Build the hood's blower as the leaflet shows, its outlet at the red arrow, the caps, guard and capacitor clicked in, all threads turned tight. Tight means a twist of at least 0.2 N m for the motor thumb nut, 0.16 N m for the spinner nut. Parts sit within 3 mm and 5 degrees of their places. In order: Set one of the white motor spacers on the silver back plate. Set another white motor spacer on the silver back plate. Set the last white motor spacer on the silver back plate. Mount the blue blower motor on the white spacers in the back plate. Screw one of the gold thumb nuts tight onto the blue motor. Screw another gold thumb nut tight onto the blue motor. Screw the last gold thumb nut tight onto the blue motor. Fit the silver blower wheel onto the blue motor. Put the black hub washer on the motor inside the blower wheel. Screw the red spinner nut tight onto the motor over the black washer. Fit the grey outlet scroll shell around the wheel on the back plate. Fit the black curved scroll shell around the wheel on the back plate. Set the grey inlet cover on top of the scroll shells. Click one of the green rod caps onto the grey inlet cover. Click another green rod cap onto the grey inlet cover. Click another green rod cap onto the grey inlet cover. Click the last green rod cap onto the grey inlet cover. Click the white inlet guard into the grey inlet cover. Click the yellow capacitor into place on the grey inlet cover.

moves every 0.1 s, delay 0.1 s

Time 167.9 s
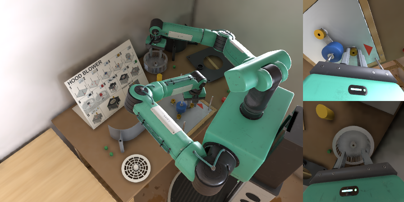C555 R508799548500600500405500531049e598754529 L555811465499600500600501500023e487724412

L501498499500551499500
L501498499500551499500e500500501
L501498499500551499500
L501498499500552500500e500499500
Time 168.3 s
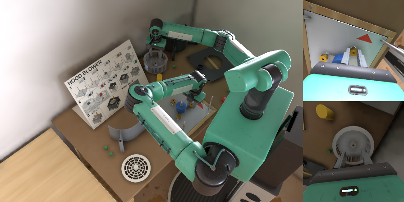C555 R508799548500600500405500531049e598754529 L555811465499600500571501429023e487723412

L501498499500552500500
L501498499500551499500e499500500
L501498499500551499500
L501498499500551500500e501499500
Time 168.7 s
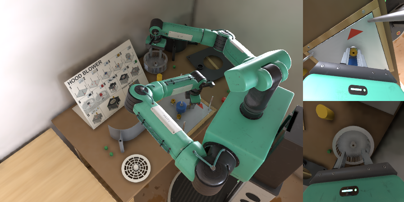C555 R508799548500600500405500531049e598754529 L554811466499600500491500400023e487723412

L501498499501552500500
L501498499501552500500
L501498499500552500500e499499499
L500498499500553500500
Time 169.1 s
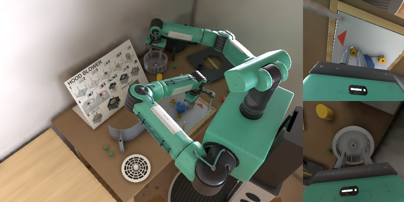C555 R508799548500600500405500531049e598754529 L555811466499600500431499428024e487723412

L500499499500553500500e500500500
L501499499500553499500
L501499499500553499500e499500499
L501499498501552500500
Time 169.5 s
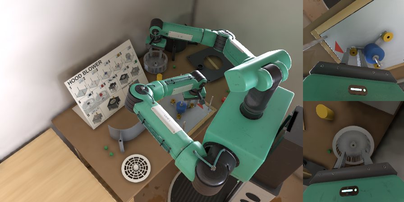C555 R508799548500600500405500531049e598754529 L555811466499600500400499499024e487723412

L500499498501549500500
L500499499500531500500
hold
hold
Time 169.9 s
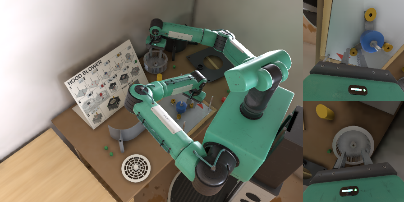C555 R508799548500600500405500531049e598754529 L555811466499600500419499559024e487723412

hold
L500499499500501500511
hold
hold
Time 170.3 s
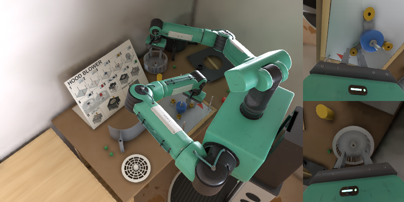C555 R508799548500600500405500531049e598754529 L555811466499600500420499560034e487723412

hold
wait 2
R500507498500491500500 L501488498e499492499
R500515497500483500500 L500475498e497483497
R501519497500487499500 L498465499500497500500
